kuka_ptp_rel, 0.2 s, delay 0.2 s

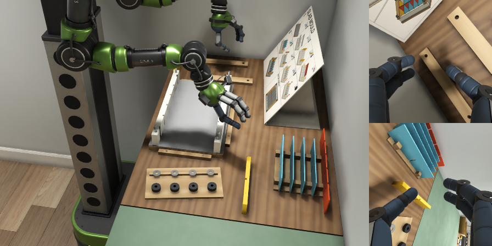R joints -6 -19 114 -9 -73 40, 486 -264 1019, 79 -42 -45, 34 -32 88, 39, tips 0 -29 145, 12 28 146, -12 28 146. L joints 11 -14 114 21 -106 33, 423 253 983, 46 11 -88, -61 -68 -40, 48, tips 0 33 145, 12 -32 147, -12 -32 147. Torso joints 816. Base. Camera 496 -1257 1833, -14 75 -64, 98 17 0

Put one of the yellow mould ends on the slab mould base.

R: PTP_REL {A1 2.24, A2 3.71, A3 -2.34, A4 2.23, A5 -0.04, A6 14.60}
R: GRIP(40.0)
L: GRIP(48.1)
